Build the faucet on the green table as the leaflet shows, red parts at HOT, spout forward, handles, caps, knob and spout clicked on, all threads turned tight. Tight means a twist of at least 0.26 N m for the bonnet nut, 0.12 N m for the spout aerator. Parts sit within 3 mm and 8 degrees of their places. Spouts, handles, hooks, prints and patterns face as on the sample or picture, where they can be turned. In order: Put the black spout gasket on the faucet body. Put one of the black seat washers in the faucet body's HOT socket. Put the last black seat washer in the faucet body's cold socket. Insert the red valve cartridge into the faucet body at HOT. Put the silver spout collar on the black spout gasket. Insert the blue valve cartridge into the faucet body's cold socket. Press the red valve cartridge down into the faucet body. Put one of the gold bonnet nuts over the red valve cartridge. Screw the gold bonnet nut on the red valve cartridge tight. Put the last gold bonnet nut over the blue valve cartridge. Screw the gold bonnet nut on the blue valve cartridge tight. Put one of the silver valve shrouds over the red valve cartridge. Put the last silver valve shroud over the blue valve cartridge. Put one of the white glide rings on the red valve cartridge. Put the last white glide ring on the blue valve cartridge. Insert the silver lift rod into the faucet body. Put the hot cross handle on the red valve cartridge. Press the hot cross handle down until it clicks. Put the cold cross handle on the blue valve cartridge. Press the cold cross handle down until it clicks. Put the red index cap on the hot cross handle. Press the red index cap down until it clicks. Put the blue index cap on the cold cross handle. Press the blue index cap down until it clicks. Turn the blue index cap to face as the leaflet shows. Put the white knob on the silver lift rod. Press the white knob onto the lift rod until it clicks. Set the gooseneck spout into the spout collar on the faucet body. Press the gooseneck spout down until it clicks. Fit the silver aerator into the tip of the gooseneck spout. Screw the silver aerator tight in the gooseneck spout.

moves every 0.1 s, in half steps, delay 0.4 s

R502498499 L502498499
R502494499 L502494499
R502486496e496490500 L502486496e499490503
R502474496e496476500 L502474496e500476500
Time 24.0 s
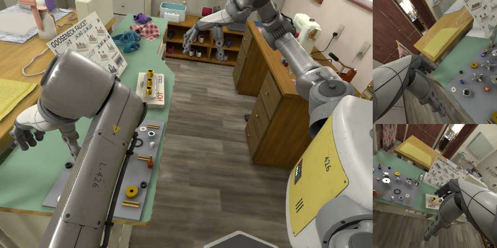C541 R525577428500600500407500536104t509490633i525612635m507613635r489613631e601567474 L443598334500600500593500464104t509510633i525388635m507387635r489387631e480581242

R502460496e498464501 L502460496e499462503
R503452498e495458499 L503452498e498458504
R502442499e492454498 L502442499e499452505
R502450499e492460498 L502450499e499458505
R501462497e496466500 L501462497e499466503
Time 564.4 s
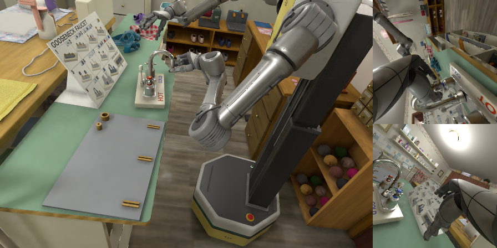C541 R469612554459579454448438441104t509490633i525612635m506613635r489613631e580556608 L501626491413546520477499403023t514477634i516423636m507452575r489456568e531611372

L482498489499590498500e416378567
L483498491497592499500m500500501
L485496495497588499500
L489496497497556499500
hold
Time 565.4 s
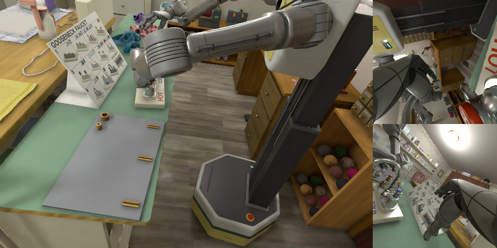C541 R469612554459579454448438441104t509490633i525612635m506613635r489613631e580556608 L501626490507546588400500509022t514476634i516423636m507453580r489456571e498558378

L500500500
hold
L502498499
L502498499
hold
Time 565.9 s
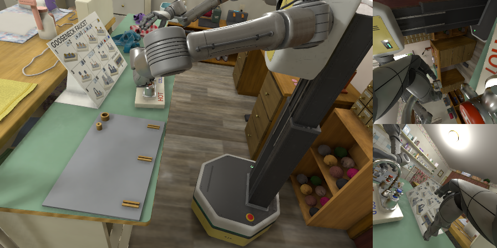C541 R469612554459579454448438441104t509490633i525612635m506613635r489613631e580556608 L501626490508547588400500509022t514476634i516423636m507453580r489456571e498558379

hold
Lt501497500i500504500
Lt501494500i500506500
L502498499500498500500t502491501i500506500
L503498498500494500500t501496500i500506500
L505498497500484500500t501496500i500505500
L507498496500474500500i500503499
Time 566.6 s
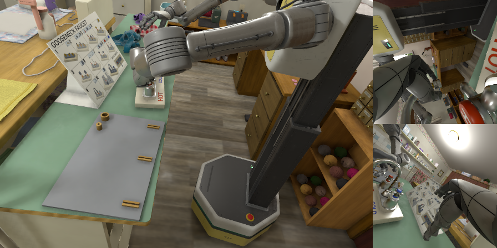C541 R469612554459579454448438441104t509490633i525612635m506613635r489613631e580556608 L501626490508547588400500509019t514474634i517425636m507453580r489456571e498558380

L511500498503452501500t501493498i501506498m500500498r500500498
L513498502503434501500t501488496i501510496m500500496r500500497
L513498499500428500500t501488496i501510497r500500497
L513498499500430500500t501487497m500500497r500500497
L513498499501432502500t501487497m500500497r500500497
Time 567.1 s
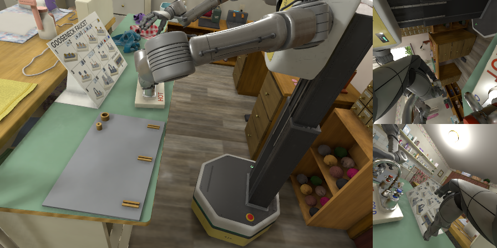C541 R469612554459579454448438441104t509490633i525612635m506613635r489613631e580556608 L501626490494547588400500493010t515469635i517432635m507453580r489456571e500559375

L514498501501434502500t501487497m500500497r500500497
L514498504503434501500t501487497m500500497r500499497
L512498505503432501500t501487496m500500497r500499497
L513498506501432502500t501486496m500500497r500499497
L511498507501430502500t501486496m500500497
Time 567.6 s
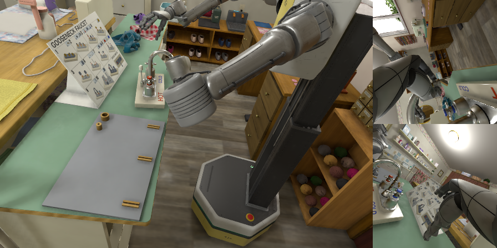C541 R469612554459579454448438441104t509490633i525612635m506613635r489613631e580556608 L501626491439547563428499431008t515468634i517435634m507452574r489456565e516582358

L511496507501428502500t501486496m500500497r500499498
L510496510500424500500t501486496m500499497
L508498514500420500500t501487496r500498499
L506498515501416502500t501487496
L505498513501416502500t501486496e559548665
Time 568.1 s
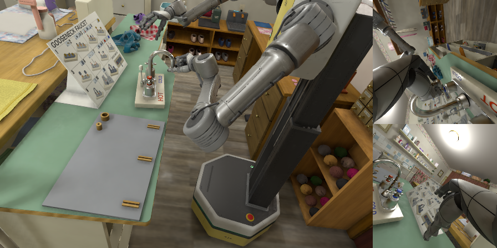C541 R469612554459579454448438441104t509490633i525612635m506613635r489613631e580556608 L500626491414547521476500403008t515468634i517435634m507452570r489455561e529607368

L504496514500416500500t501486496i501507498e546522663
L501496513500416500500t501486496e539502660
L501498513500420500500t501486496e521484640
L504496511498450501500t501486496e503480589
Lt501486496
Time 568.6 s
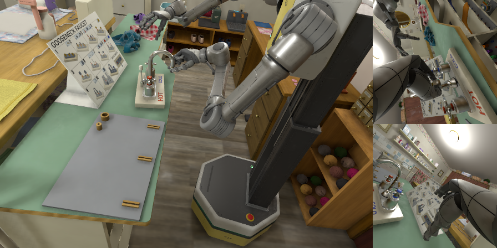C541 R469612554459579454448438441104t509490633i525612635m506613635r489613631e580556608 L500626490426547452554500416009t515469634i517436634m507451568r489453560e548629413

Lt501486496
Lt501487496
Lt501487496
Lt501487496
L502498499t501487496
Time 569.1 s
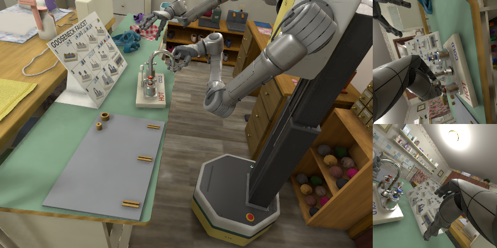C541 R469612554459579454448438441104t509490633i525612635m506613635r489613631e580556608 L500626491449547428582499442008t516468634i517435635m507451568r489453560e551627431

Lt501487496
Lt501488497
Lt501488497
Lt501488497
L501498497t501488497
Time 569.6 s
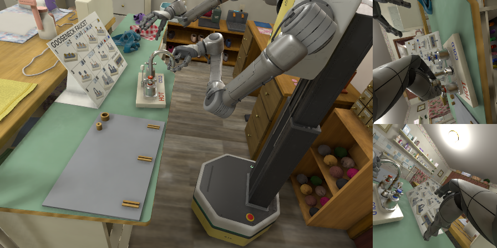C541 R469612554459579454448438441104t509490633i525612635m506613635r489613631e580556608 L500626490449547428581500442008t516467634i517435635m507451568r489453560e551627431

Lt501488497
L502498499t500489497i501509497
Lt500489497
Lt500493498i501506498
L503498505t500498500i500501500e491494505
L504496507500502500500t500501500i500499500e489492504
L505496504500508500500e498500497
L506498499502524499500t500499499i500499500e501510469
L508498493503560501500t500498499i500499500
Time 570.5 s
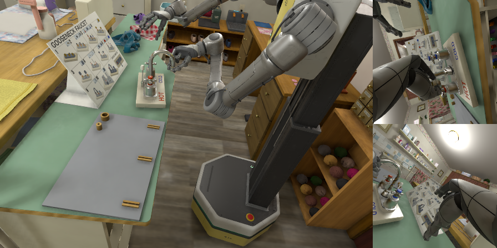C541 R469612554459579454448438441104t509490633i525612635m506613635r489613631e580556608 L500626490449547428581500442007t516466634i517434635m507451568r489453560e551627431

L508498486501594502500t500500499i500496500
L510498481500608500500t500504499i500492500m500501505r500502504e437470303
L507500480500610500500t499505499i499492500m500501504r500503507e419430293
L502500480500610500500t499504500m499500506r500503507e412390297
L501500481500606500500m499500507r500501506e416360320
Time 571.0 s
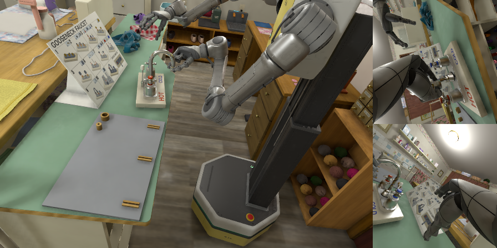C541 R470612555459579453448438441104t509490633i525612635m506613635r489613631e580556608 L501626492429547448559500419014t515471634i517432635m507451568r489453560e548628421

L499498482501600497500t500500501m500500504r500500504
L497498483501596497500m500500502r500500503
L494498485501592497500m500500502
L488498486501590497500
L484498488501588497500m500500502
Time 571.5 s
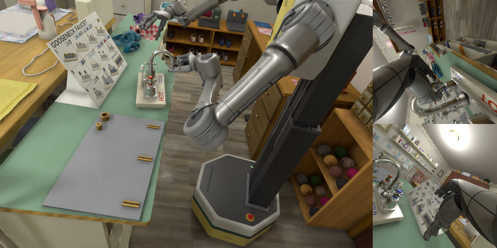C541 R469612554459579454448438441104t509490633i525612635m506613635r489613631e580556608 L502626491420546538456499410022t514476634i516423635m507452577r489456570e525600364

L483498491499588498500m500500502
L483496494497592499500
L484496496497582499500
L489496497497548499500
hold
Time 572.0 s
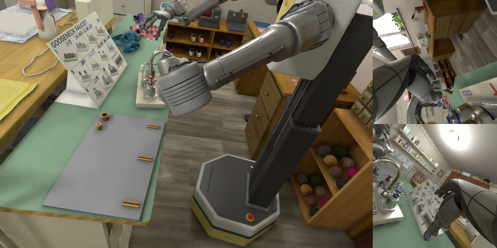C541 R469612554459579454448438441104t509490633i525612635m506613635r489613631e580556608 L502626490474546585404500471021t514476634i516423635m507453579r489456571e505564365

hold
hold
hold
L503500501t500499500i500499500
L504500502t500496500i500503500
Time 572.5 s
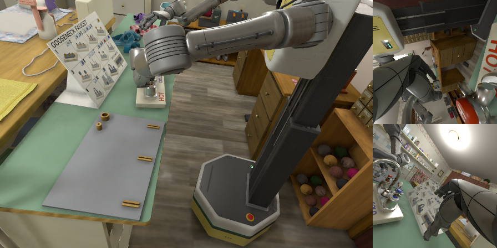C541 R469612554459579454448438441104t509490633i525612635m506613635r489613631e580556608 L501626490508547588400500509021t514476634i516423635m507453580r489456571e498557379

L505498501500498500500t501495500i500507500
L504498500500494500500t501495500i501510500
L505498497500486500500t501496500i500504500
L505498497500474500500t500499500i500504500
L509498499500456500500t500497499i500502499
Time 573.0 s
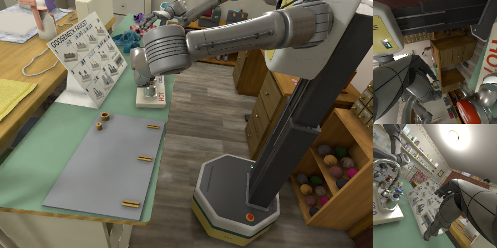C541 R469612554459579454448438441104t509490633i525612635m506613635r489613631e580556608 L501626490508547588400500509019t515473634i516424635m507453580r489456571e498557380

L512498500501440502500t501492498i501506498m500500498r500500498
L513498499503436501500t501488497i502510497m500500496r500500497
L511498498502438499500t501488497r500500497
L512498500500442500500t501487497i501509498m500500497r500500497
L512498500501442502500t501488497m500500497r500500497
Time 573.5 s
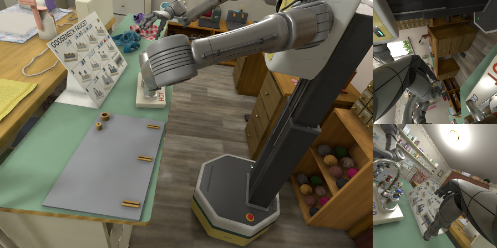C541 R469612554459579454448438441104t509490633i525612635m506613635r489613631e580556608 L502626491485547587401500483011t515470634i517432635m507453580r489456571e501560372

L511498503501440502500t501488497m500500497r500500497
L511498503503440501500t501487496m500500497r500499497
L509498504503440501500t501488497m500500497r500499497
L509498504501440502500t501488497m500500497r500499497e551604549
L508498507501438502500t501488497m500500497r500499497
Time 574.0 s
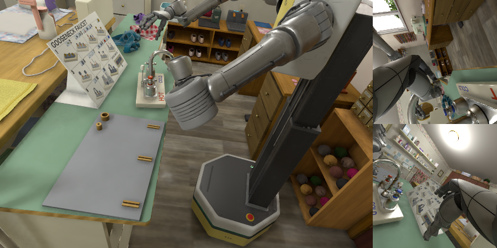C541 R469612554459579454448438441104t509490633i525612635m506613635r489613631e580556608 L502626491441547566425500433010t515469634i517433635m507452574r489456566e514578359

L507498508500436500500t501489497m500499497
L505498509500430500500t501488497r500499499
L506498510501426502500t501489497r500499499
L504498511501424502500t501489497e560574643
L502498511500422500500t501489497e552552650
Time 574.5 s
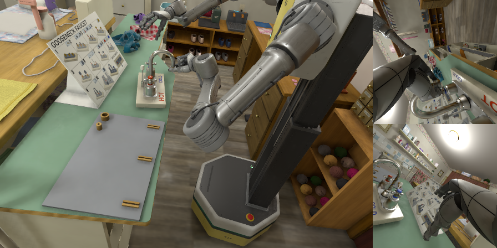C541 R469612554459579454448438441104t509490633i525612635m506613635r489613631e580556608 L501626491415547525472500404009t515468634i517433635m507452569r489455561e529606367

L502496511498424501500t501489497
L499496510498424501500t501489497
L499498510500422500500t501489497e535498639
L498498508500428500500t501489497e504476623
L501496506500454500500t501489497
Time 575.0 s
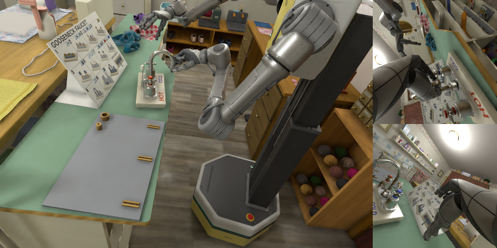C541 R469612554459579454448438441104t509490633i525612635m506613635r489613631e580556608 L501626491419548466538500408009t516468634i517433635m507451568r489454560e544627401

Lt501489497e490488531
Lt501489497
Lt501489497
L503498498t501489497
Lt501490497i502510496
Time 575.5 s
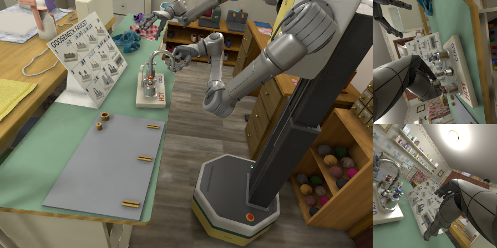C541 R469612554459579454448438441104t509490633i525612635m506613635r489613631e580556608 L501626491449547428582500442010t516468634i517433635m507451568r489454560e549626432

Lt501490497
Lt500491498
Lt500492498i501509497
L504498502t500497499i500504499
L503496505t500501500i500500501e487492505
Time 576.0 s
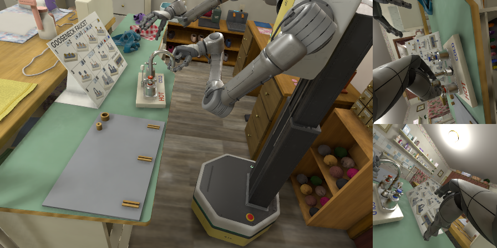C541 R469612554459579454448438441104t509490633i525612635m506613635r489613631e580556608 L501626491449547428581500442009t516467633i517432635m507451568r489454560e549626431

L505496504500506500500i500499500e488494500
L505498501501514502500e501504486
L507498496501546502500t500500499i500499500
L507498489500584500500t500501500i500498500
L508500482500606500500t499503499i500495500m500501502r500501502e441482315
L507500480500610500500t500504500i500494500m500501506r500501506e423444295
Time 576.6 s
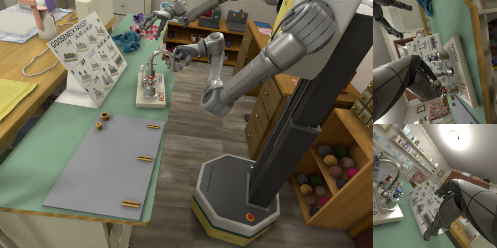C541 R469612554459579454448438441104t509490633i525612635m506613635r489613631e580556608 L501626492447547430580500440012t515470634i517431635m507451568r489454560e547625431

L505500481500610500500t499504500m500500506r500501507e416404295
L502500483500610500500t500502501m500500507r500501506e416368308
L502498483502606499500i500499500m500500506r500501505e425348342
L497498483501598497500i499499500m499501505r500501504
L494498485501592497500
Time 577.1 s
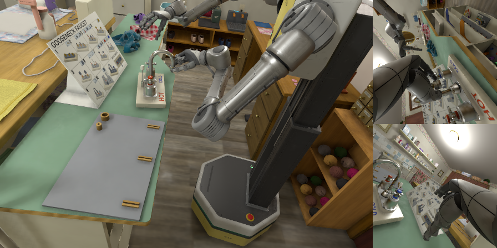C541 R469612554459579454448438441104t509490633i525612635m506613635r489613631e580556608 L502626492412546491510499401020t514475634i517425635m507453572r489455564e537622395

L490498487501590497500m500500501
L488498486501588497500
L485496490499588498500
L484496493499590498500
L484496496497590499500
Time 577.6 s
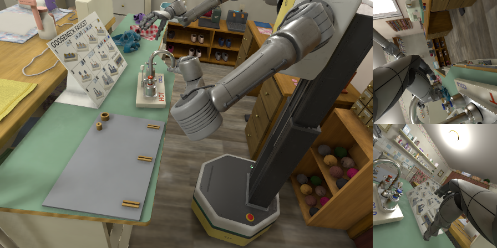C541 R469612554459579454448438441104t509490633i525612635m506613635r489613631e580556608 L503626491438546564428499431021t514476634i516423635m506453580r489456571e518586359

L486496496497564499500
L495496499497528499500
hold
hold
hold
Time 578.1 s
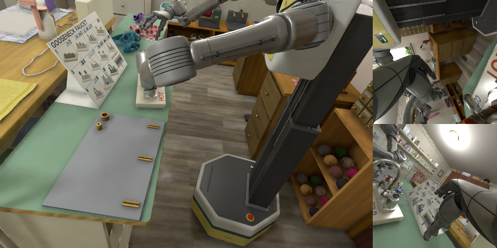C541 R469612554459579454448438441104t509490633i525612635m506613635r489613631e580556608 L502626490503546589400500503022t514476634i516423635m507453580r489456571e501561374

hold
Lt501496500i500502500
L500498500500498500500t501494500i500505500
L502498499500496500500i500508500
L503498498500494500500t501495500i500504500
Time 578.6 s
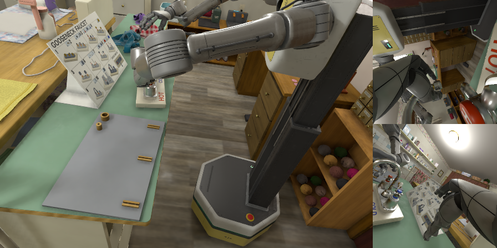C541 R470612554459579454448438441104t509490633i525612635m506613635r489613631e580556608 L502626490508547588400500510022t514476634i516423635m507453580r489456571e498559379

L505498497500486500500t501496500i500504500
L508498498500474500500t500499499i500501500
L511498498500452500500t501495498i501505499m500500499r500500499
L513500499501434502500t501490497i502509497m500500497r500500497
L513498499501428502500t501487497i502510497m500500496r500500497
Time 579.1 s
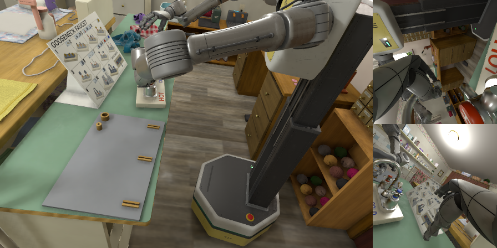C541 R469612554459579454448438441104t509490633i525612635m506613635r489613631e580556608 L501626491505547588400500506013t515470635i516429635m507453580r489456571e499559378

L514498501502430499500t501488497i501508498r500500497
L513498502502432499500t501487497m500500497r500500497
L513498502501432502500t501488497m500500497r500500497
L514498504501432502500t501487497m500500497r500500497
L512498505501432502500t501487497m500500497r500499497
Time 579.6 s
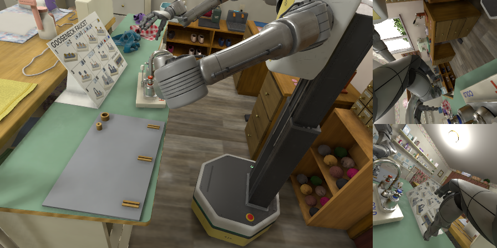C541 R469612554459579454448438441104t509490633i525612635m506613635r489613631e580556608 L502626491456547576413500450009t515469634i518434634m507453576r489456568e510571361

L510498506503430501500t501488497m500500497r500499497
L509498508503428501500t501488497m500500497r500499497
L509496508501426502500t501488497m500499497r500499498
L508496509500424500500e556600629
L504498511500422500500e557586647
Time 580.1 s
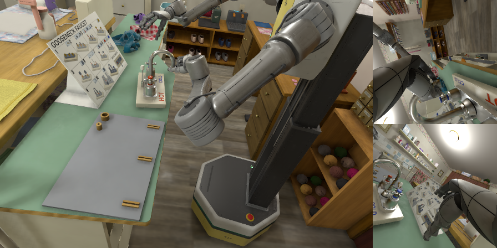C541 R469612554459579454448438441104t509490633i525612635m506613635r489613631e580556608 L501626491422547542453500412009t515468634i517433635m507453572r489455563e522594362

L503498512499418503500e560570659
L503498512498416501500t501489497r500499499e558548663
L500496512500416500500t501488497e551524660
L500498512500416500500t501488497e543506653
L499498510498422501500t501488497e523486635
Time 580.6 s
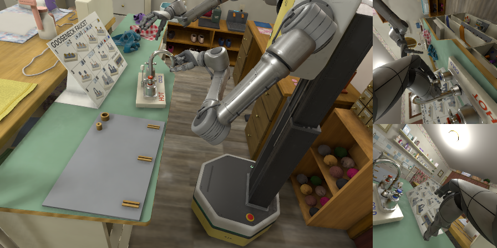C541 R469612554459579454448438441104t509490633i525612635m506613635r489613631e580556608 L501626491414548483519500402009t516468634i517433635m507452568r489454561e537621390

L502496508498452501500t501488497e504482583
Lt501488496
Lt501488496
Lt501488496
L502498499
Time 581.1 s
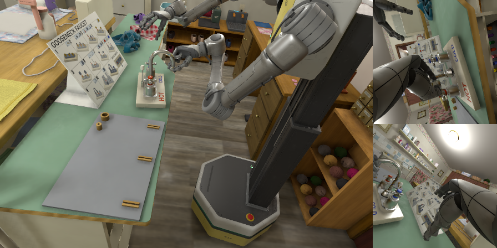C541 R469612554459579454448438441104t509490633i525612635m506613635r489613631e580556608 L501626491447547429580499440009t515468634i517433635m507452568r489453560e549627428

L502498499500500500500t501490497i501509497
hold
hold
hold
L501498497
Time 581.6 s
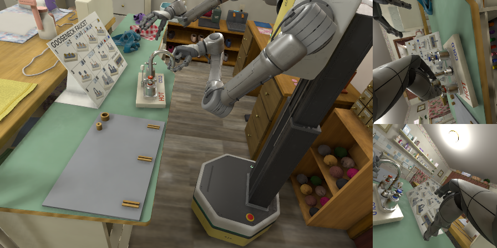C541 R469612554459579454448438441104t509490633i525612635m506613635r489613631e580556608 L501626491449547428581500442009t516467634i517433635m507452568r489453560e548626431

Lt501489497
Lt501489497i502510497
Lt501489497
L502498499t501491498i501507498
L504498502t500497499i500502499
L505496504t500501500i499500500
L505496504500506500500i500499500
L505498501500518500500e514512480
L508498493503554501500t500500499i500499500
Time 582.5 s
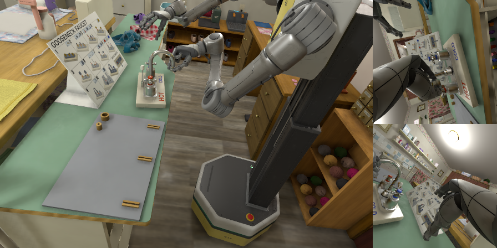C541 R469612554459579454448438441104t509490633i525612635m506613635r489613631e580556608 L501626491449547428581499442009t516467634i517433635m507452568r489453560e548626431

L511498487503592501500t500501499i500497500
L510500481500608500500t500503499i500494500m500500502r500501503
L506500478500610500500t500504500i500494500m500501507r500503506
L503500482500612500500m500502508r500503508e412402292
L503500482500610500500t500502501i500497501m499501508r500502507e406362310
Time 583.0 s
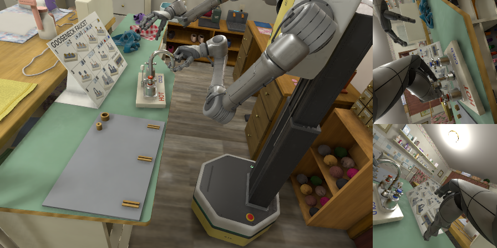C541 R470612555459579453448438441104t509490633i525612635m506613635r489613631e580556608 L501625492426547453554500416015t515472634i517430635m507452568r489453560e548629414

L501498481502602499500r500500505e413342347
L497498483501596497500e421338396
L494498485501592497500m500499502e419336443
L490496487501588497500
L486498487501588497500
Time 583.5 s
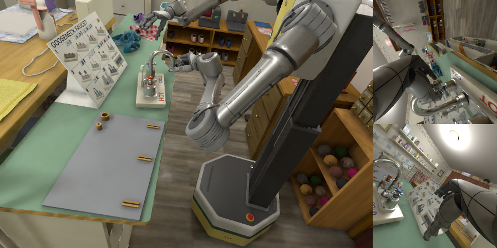C541 R469612554459579454448438441104t509490633i525612635m506613635r489613631e580556608 L502626492416546529467499406022t514476634i517423635m507454578r489457569e531611372

L482498489499588498500
L482498492497590499500
L484498496497586499500
L489496497496556498500
hold
